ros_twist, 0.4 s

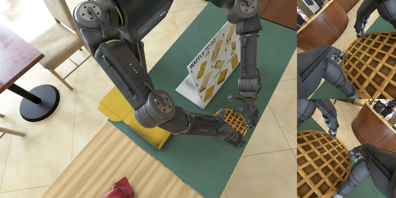R 624 -74 53, -4 13 -99, 96 29 0, 81, tips 5 -14 101, 17 90 104, 3 89 105, -11 90 102, -24 88 86. L 625 36 53, -4 -13 -99, -95 30 0, 81, tips 5 15 101, 17 -91 103, 4 -90 105, -11 -90 102, -23 -85 87. Base. Camera 472 -388 826, -32 27 -91, 76 64 -8

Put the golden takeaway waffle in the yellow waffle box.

right_twist: {linear: {x: -0.001, y: 0.001, z: 0.032}, angular: {x: 0.00, y: 0.00, z: 0.00}}
right_gripper: {position: 0.074}
right_thumb: {thumb_x: 0.015, thumb_y: 0.011, thumb_z: 0.001}
right_index: {index_x: 0.003, index_y: -0.003, index_z: 0.001}
right_middle: {middle_x: 0.000, middle_y: 0.000, middle_z: 0.000}
right_ring: {ring_x: 0.000, ring_y: 0.000, ring_z: 0.000}
right_little: {little_x: 0.000, little_y: 0.000, little_z: 0.000}
left_twist: {linear: {x: 0.001, y: 0.001, z: 0.030}, angular: {x: 0.00, y: 0.00, z: 0.00}}
left_gripper: {position: 0.076}
left_thumb: {thumb_x: 0.011, thumb_y: -0.007, thumb_z: 0.003}
left_index: {index_x: 0.004, index_y: 0.003, index_z: 0.002}
left_middle: {middle_x: 0.000, middle_y: 0.000, middle_z: 0.000}
left_ring: {ring_x: 0.000, ring_y: 0.000, ring_z: 0.000}
left_little: {little_x: 0.000, little_y: 0.000, little_z: 0.000}
cmd_vel: {linear: {x: 0.000, y: 0.000}, angular: {z: 0.000}}
